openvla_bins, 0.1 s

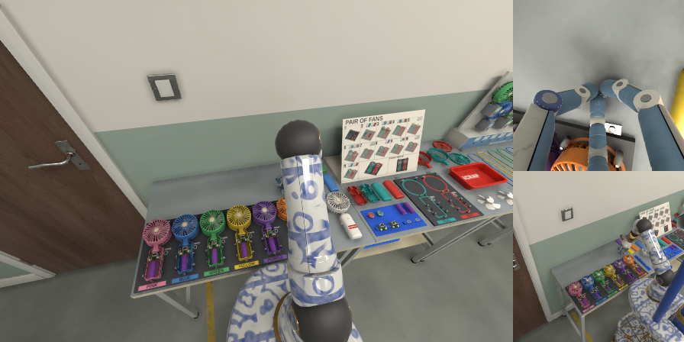R 119 75 909, -36 53 77, 87 49 6, 6, tips 0 -10 147, 11 5 148, -10 5 148. Base. Camera 730, 0 -69 -73

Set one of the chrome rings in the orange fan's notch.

128 125 126 128 128 128 0 128 128 128 128 128 128 128 128 128 128 128 128
